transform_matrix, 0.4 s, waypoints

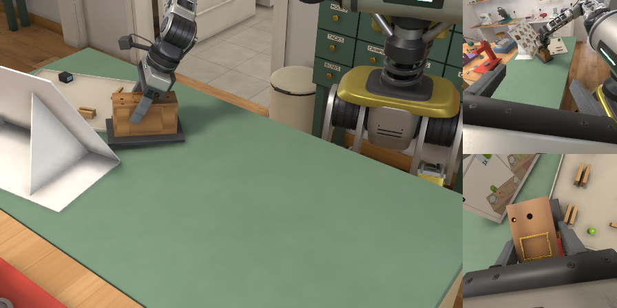R 333 -542 73, 24 -45 -86, -84 -54 5, 61. L 269 104 363, 9 -96 -26, -92 1 -38, 110. Base. Camera 1322 32 734, -78 -27 -57, -33 94 0
right matrix: 0.482 -0.843 0.238 0.333 -0.715 -0.535 -0.450 -0.542 0.507 0.047 -0.861 0.073; gripper: 0.061
left matrix: -0.371 -0.924 0.094 0.269 -0.273 0.012 -0.962 0.104 0.887 -0.383 -0.257 0.363; gripper: 0.110
base: 0.000 0.000 0.000

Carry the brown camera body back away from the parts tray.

right matrix: 0.426 -0.881 0.206 0.337 -0.785 -0.473 -0.400 -0.513 0.449 0.009 -0.893 0.109; gripper: 0.051
left matrix: -0.372 -0.923 0.094 0.268 -0.272 0.012 -0.962 0.106 0.887 -0.384 -0.255 0.363
